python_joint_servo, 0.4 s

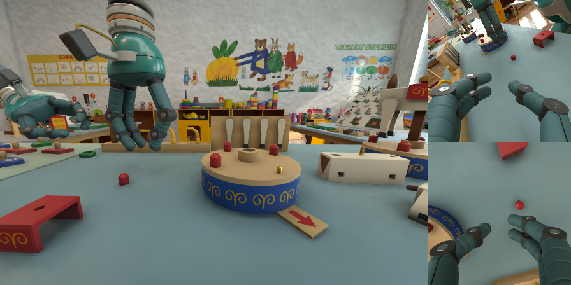R joints 138 20 -82 86 105 -85 19, 408 151 77, 0 -1 -100, 25 97 -1, 23, tips 0 -21 145, 12 19 147, -12 20 147. L joints 117 96 -115 75 0 91 118, 471 355 90, -14 -93 -35, -83 30 -47, 23, tips 0 21 146, 12 -19 146, -12 -19 147. Torso joints 296. Base. Head 6 12. Camera 178 10 126, 97 11 -21, 11 -99 0
right.servo_j([2.410, 0.342, -1.438, 1.498, 1.825, -1.486, 0.336])
right.gripper.move(0.023)
right.move_thumb(0.000, -0.021, 0.145)
right.move_index(0.012, 0.019, 0.147)
right.move_middle(-0.012, 0.020, 0.147)
left.servo_j([2.047, 1.676, -2.014, 1.304, 0.000, 1.592, 2.065])
left.gripper.move(0.023)
left.move_thumb(0.000, 0.021, 0.146)
left.move_index(0.012, -0.019, 0.146)
left.move_middle(-0.012, -0.019, 0.147)
torso.move(0.296)
base.move(0.000, 0.000, 0.000)
head.move(0.111, 0.209)

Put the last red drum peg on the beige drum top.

right.servo_j([2.376, 0.205, -1.466, 1.370, 1.774, -1.444, 0.391])
right.move_middle(-0.012, 0.019, 0.147)
left.servo_j([2.050, 1.678, -2.013, 1.306, -0.001, 1.592, 2.067])
left.gripper.move(0.022)
